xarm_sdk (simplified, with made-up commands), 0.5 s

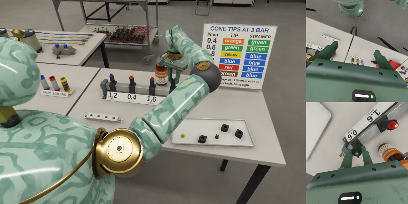R 576 -379 129, 0 1 -100, 57 82 1, 28. L 292 166 372, 1 0 -100, 0 100 0, 110. Base. Camera -195 -344 674, 75 6 -66, 5 -100 -4
right.set_servo_cartesian([576.0, -379.2, 128.9, 179.4, -0.1, 145.6])
right.set_gripper_position(219)
left.set_servo_cartesian([291.7, 165.7, 371.7, 179.7, 0.4, -179.9])
left.set_gripper_position(850)
base.move(0.0, 0.0, 0.0)

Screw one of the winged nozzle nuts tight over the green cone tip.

right.set_servo_cartesian([575.3, -378.9, 128.3, 179.9, -0.2, 130.3])
right.set_gripper_position(173)
left.set_servo_cartesian([291.1, 165.8, 371.8, 179.7, 0.4, -179.9])
